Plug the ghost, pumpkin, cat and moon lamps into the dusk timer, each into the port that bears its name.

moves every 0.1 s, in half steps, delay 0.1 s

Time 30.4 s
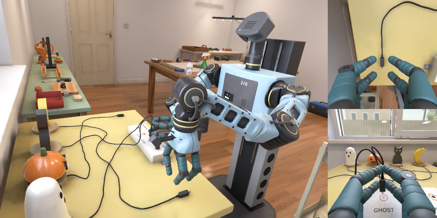C521 R495590431411493454454499589000t519497630i519506632m481511630r481489630e522600529 L516592368500600500454500589022t519519631i519481631m481481631r481519631e584565389

hold
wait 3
L501498504
R499500502
hold
hold
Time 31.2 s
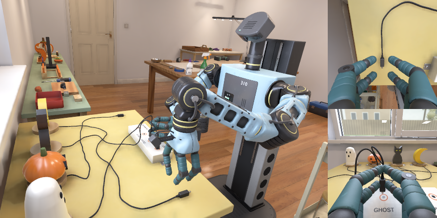C521 R495590431411493454454499589000t519497630i519506632m481511630r481489630e522600529 L515591368500600500454500589022t519519631i519481631m481481631r481519631e583565389

hold
R500502506
R500504508e508512507
R500506506e514518509
R501508504e517522505
R501510502e518520503
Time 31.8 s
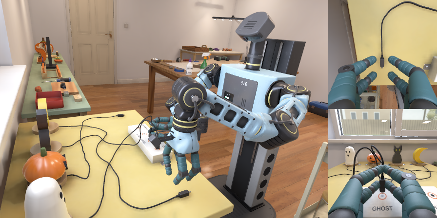C521 R495591431411494454454499589000t519497630i519506632m481511630r481489630e523602530 L515591368500600500454500589022t519519631i519481631m481481631r481519631e583565389

R501510502e516518503
R501510502e516518503
R499512502e518518503
R499514502e518518503
R499518502e518516503
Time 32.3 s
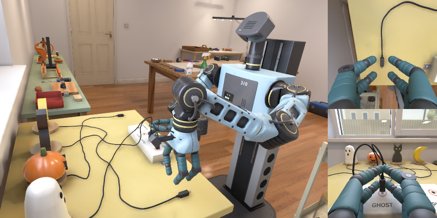C521 R495593431411493454454499589000t519497630i519506632m481511630r481489630e526606530 L515591368500600500454500589022t519519631i519481631m481481631r481519631e583565389

R499520502e518516503
R498524501e520518504
R498526501e520518504
R498524501e518516503
R498522501e514512502
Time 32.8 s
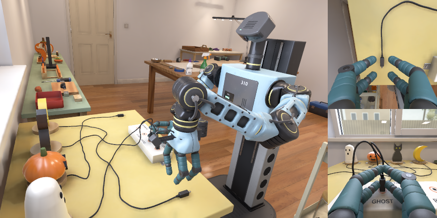C521 R495595431411492454454500589000t519497630i519506632m481511630r481489631e530609531 L516591368500600500454500589022t519519631i519481631m481481631r481519631e583565389

hold
hold
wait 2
R498516501
R499508502e510510501
R499502502e515512500
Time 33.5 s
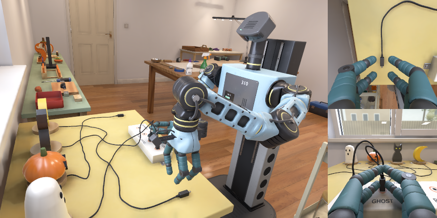C521 R495595431411492454454500589000t519497630i519506632m481511630r481489631e531610531 L516591368500600500454500589022t519519631i519481631m481481631r481519631e583565389

R499496502e517512499
R499494502
L501498502
hold
hold
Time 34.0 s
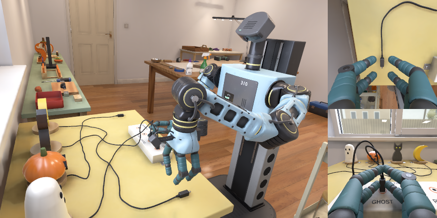C521 R495595431411494454454499589000t519497630i519506632m481511630r481489630e534612531 L515592368500600500454500589022t519519631i519481631m481481631r481519631e583565389

Rt500532474i500452449m500455457r500546457 L503518503
Rt500515489i500470476m500470480r500530480 L503540503
Rt500493499i500500495m500497497r500503497 L503560503
Rt500484501i500513499m500508501r500492501 L503566503
Rt500483502i500516500m500509501r500491501 L501564502
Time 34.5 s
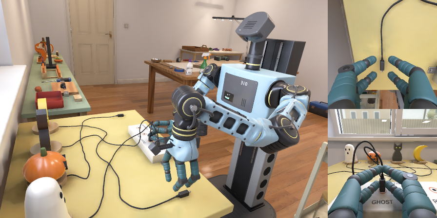C521 R495595431411494454454499589000t519493629i519506630m481512630r481487630e534612531 L516598368500600500454500589022t519519631i519481631m481481631r481519631e584568389

R501498502t500489502i500513502m500509501r500492501 L501556502
Rt500497500i500506500m500504500r500496500 L501542502
Rt500501500i500501500m500501500r500499500 L501528502
Rm500499500r500501500 L501514502
R503500503
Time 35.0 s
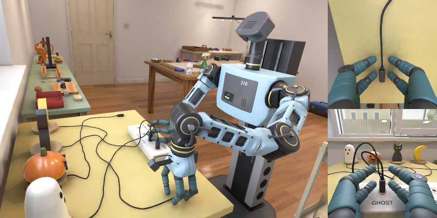C521 R495594431411493454454499589022t519481631i519519631m481520631r481480631e534612531 L516609368500600500454500589022t519519631i519481631m481481631r481519631e586574389

R514496509
R527494515
R539486522
R546480527
R535482521 Lt500500499
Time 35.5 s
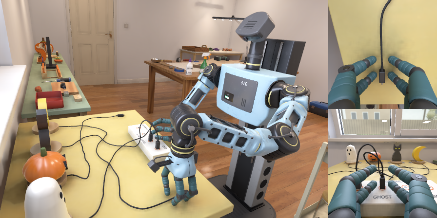C521 R499593434411494454454499589022t519481631i519519631m481519631r481481631e535613532 L516609368500600500454500589022t519519631i519481631m481481631r481519631e586574389

hold
L501500502
hold
Lt500500501
hold
Lt500496500i500505500m500504500r500495500
Lt500495500
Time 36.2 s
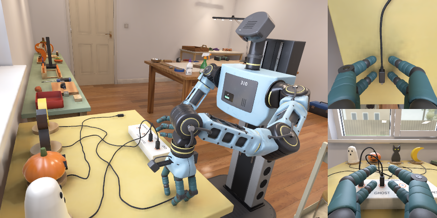C521 R503592436411494454454499589022t519481631i519519631m481519631r481481631e536614533 L516609368500600500454500589022t519519631i519481631m481481631r481519631e586574389

Lt500495500i500505500m500504500r500495500
Lt500495500i500505500m500504500r500495500
Lt500495500i500505500m500504500r500495500
Lt500495500i500505500m500504500r500495500
Lt500495500i500505500m500499500r500499500
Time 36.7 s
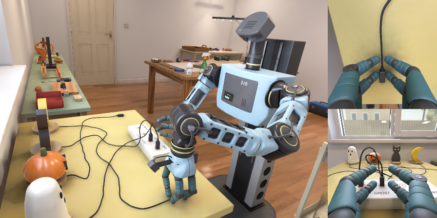C521 R503591436411493454454499589022t519481631i519519631m481519631r481481631e536614533 L516609368500600500454500589006t519511631i519488631m481486631r481514631e586574389

Lt500495500i500505500m500499500
Lt500495500i500505500
Lt500492496i500512494m500514495r500486494
Lt500477485i500534476m500537478r500463477
Lt500466472i500546453m500549456r500452455
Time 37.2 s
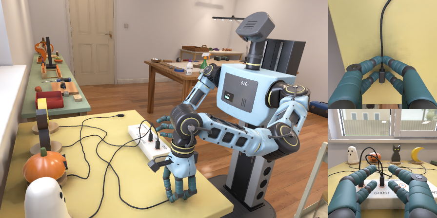C521 R503592436411493454454499589022t519481631i519519631m481519631r481481631e536614533 L516609368500600500454500589000t519506631i519493631m481487631r481512631e586574389

Lt500465470i500547448m500550450r500450449
hold
L501494502t500468472
L501486502
L501472502496500505500
L503458503492500512500t499468473
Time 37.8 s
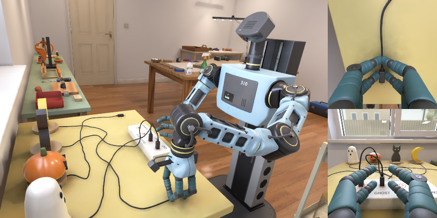C521 R503592435411494454454499589022t519481631i519519631m481519631r481481631e536614533 L516608368500600500454500589000t519502628i519494631m481489631r481510631e586574389

L503446503489500522500
L503442503485500529500e546506474
L505446504484500531500
L505452504485500529500
L503464503489500522500
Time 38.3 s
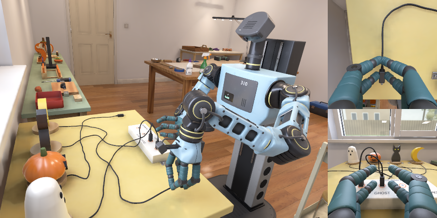C521 R503592436411493454454499589022t519481631i519519631m481519631r481481631e536614533 L516598368485598491454501589000t518502628i519494631m481489631r481510631e593574384

hold
R501500502
hold
L501498502
hold
R499498504501500498500 L502498507499500502500
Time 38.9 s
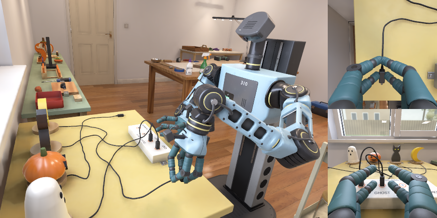C521 R503592436411494454454499589022t519481631i519519631m481519631r481481631e536614533 L516594368476596487454501589000t518502628i519494631m481489631r481510631e597575383

R492496519504500489500 L503494526495500511500
R482492538508502480500e490498520 L504488549490500520500
R470488562514502469500e486498531 L503482578484500531500
R461486578518502462500e483494536 L505478600482500538500
R457486587520502456500e483494536 L504476610481500542500
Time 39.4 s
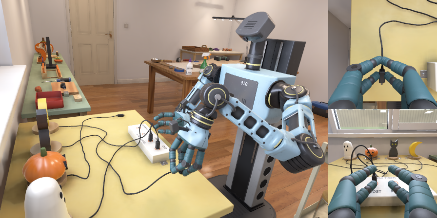C521 R500591440411504455455500589022t519481631i519519631m481519631r481481631e535614536 L516592374467593482454501589000t518502628i519494631m481489631r481510631e601579382

R456486589520502456500e480490530 L505474614481500542500
R456486589520504456500e480488523 L505474614481500542500
R454484588520504456500e478484516 L504476616481500542500
R454484588520504456500e477482508 L500478617480502544500
R452486588522504456500e474478503 L491482617478502544500
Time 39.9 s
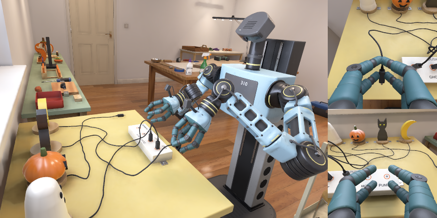C521 R490589461419542460456501590022t519481631i519519631m481519631r481481631e531612543 L516587399439572467453500588000t518502628i519494631m481489631r481510631e606585383

R449488585522504455500e471476498 L480490613478500544500
R446490582522502455500e466470494 L468496610481500542500
R441494578520502454500 L461504607481500542500e448544555
R435496574520502456500e458458495 L455506605478500544500e452564575
R429500566520504456500e442436520 L451508604478500544500e462582595
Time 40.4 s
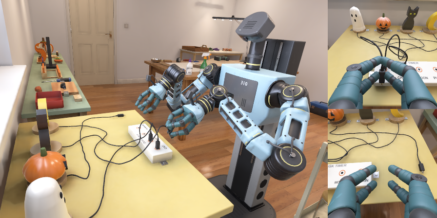C521 R478588478437572470458501591022t519481631i519519631m481519631r481481631e525607543 L509585422420544458453499588000t518502628i519494631m481489631r481510631e598592390

R424502563520504456500e431416540 L452508602478500545500e475586608
R419504559520504456500e432404546 L452508602478500545500e480572605
R415504558520504456500e441404534 L450510595478500544500e479548588
R415506553520502456500e451406516 L444514573480500538500e484534573
R417508552520502456500e460406502 L441518543482502532500e494528561
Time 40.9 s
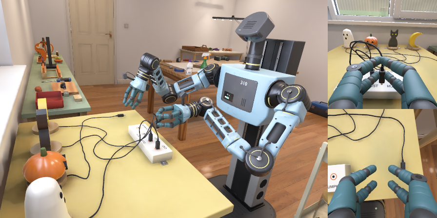C521 R462589491464592484461501592022t519481631i519519631m481519631r481481631e512591549 L498586443412510453453498588000t518502628i519494631m481489631r481510631e591607411

R423508545519502458500e464404487 L446518513e502524547
R433506540519504458500e471402472 L458516495e504514528
R448504532517504464500e479410460 L474510488499500504500
R461502524515502471500e489424455
R479500514509500484500
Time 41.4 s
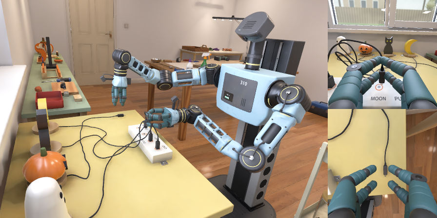C521 R448591501495600497463501593022t519481631i519519631m481519631r481481631e505570546 L489589446412497454454498589000t518502628i519494631m481489631r481510631e590611420

hold
R500500500
hold
hold
hold
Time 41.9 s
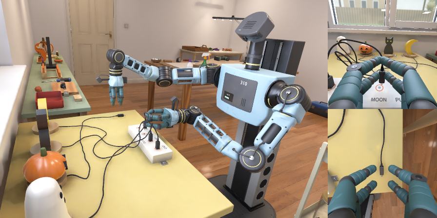C521 R446591502500600500462500593022t519481631i519519631m481519631r481481631e504564543 L488589446412496453454498589000t518502628i519494631m481489631r481510631e590611420

hold
hold
R505498497 L503498497
hold
hold
hold
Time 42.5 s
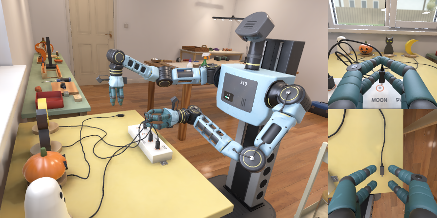C521 R446591502500600500462500593022t519481631i519519631m481519631r481481631e504565543 L488589446412496453454498589000t518502628i519494631m481489631r481510631e590611420

hold
L503502497
L502506494
L500508492
L500508492
L500508494
L501510496e509508505
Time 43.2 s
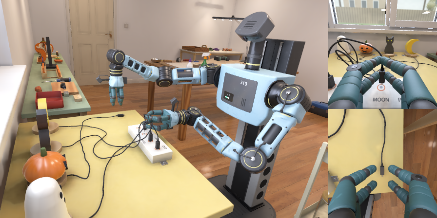C521 R446591502500600500462500593022t519481631i519519631m481519631r481481631e504565543 L488590444412496453454498589000t518502628i519494631m481489631r481510631e591611419

L502510499e511512512
L502510499e514514515
L502512499
L502512499
L502514499
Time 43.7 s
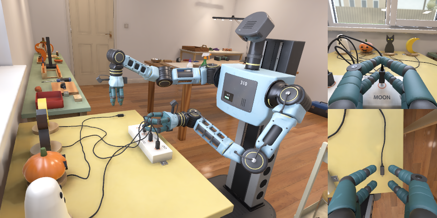C521 R446591502500600500462500593022t519481631i519519631m481519631r481481631e504565543 L488593444412496453454498589000t518502628i519494631m481489631r481510631e593613421

L501518498
L501522498
L499524498
L499526498
L499528498
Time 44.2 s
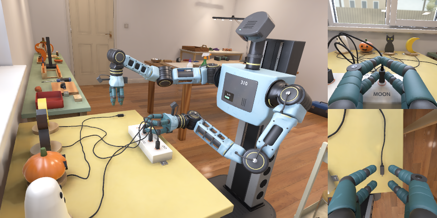C521 R446591502500600500462500593022t519481631i519519631m481519631r481481631e504565542 L488594444412495454454498589000t518502628i519494631m481489631r481510631e594614422

L499522496
hold
hold
hold
L501514498
L501508498
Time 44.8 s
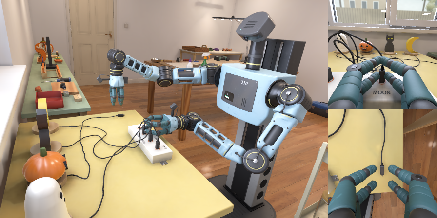C521 R446591502500600500462500593022t519481631i519519631m481519631r481481631e504565542 L488595444412495454454498589000t518502628i519494631m481489631r481510631e594614422

L502500499
L502494499
L502494499m500549450
hold
hold
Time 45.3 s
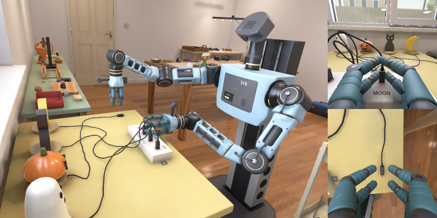C521 R446592502500600500462500593022t519481631i519519631m481519631r481481631e504565542 L488595444412497454454498589000t518502628i519494631m481489631r481510631e594614422

R504518499 Lt500469474i500546449m500548451r500452450
R502538499 Lt500478484i500539466m500541467r500459467
R502558499 Lt500499497i500513490m500517490r500483490
R502566501 Lt500515503i500490500m500495500r500506500
R504564501 Lt500515503i500486501m500492501r500509501
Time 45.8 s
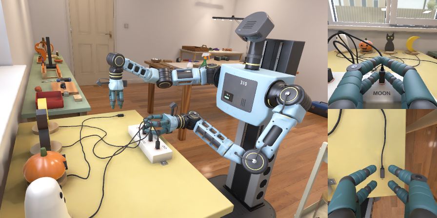C521 R446597501500600500462500593022t519481631i519519631m481519631r481481631e504568543 L488595444412497453454498589000t518504628i519494630m481488631r481511631e594614422

R504554501 L504496499m500491501r500509501
R502540499 Lm500494501
R502528499 L502500499m500498500r500502500
Li500499500
L504500499m500501500
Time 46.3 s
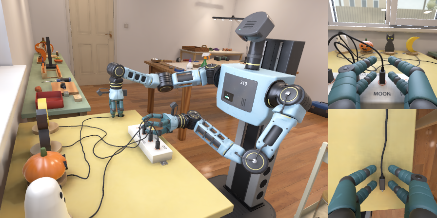C521 R446608501500600500462500593022t519481631i519519631m481519631r481481631e506573545 L488594444412496453454498589021t518519631i519481631m481480631r481520631e594614422

L515496507r500499500
L528494513
L540486519e511506497
L547480523
L538482518
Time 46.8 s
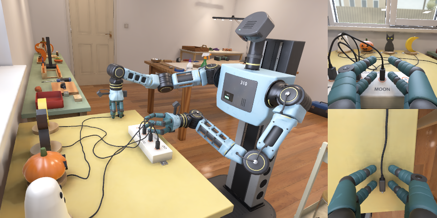C521 R446609501500600500462500593022t519481631i519519631m481519631r481481631e506574545 L492594446411497454454498589022t518519631i519481631m481481631r481519631e595615422

hold
hold
L502498499
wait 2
Rt500505500i500496500m500495500r500505500
hold
